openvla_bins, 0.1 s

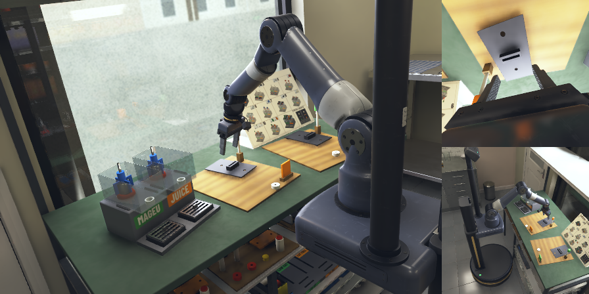R 31 3 1381, -9 85 52, -61 36 -70, 72. Base. Camera 620, -13 -92 -37

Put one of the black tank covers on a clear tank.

130 133 130 128 128 128 166 128 128 128
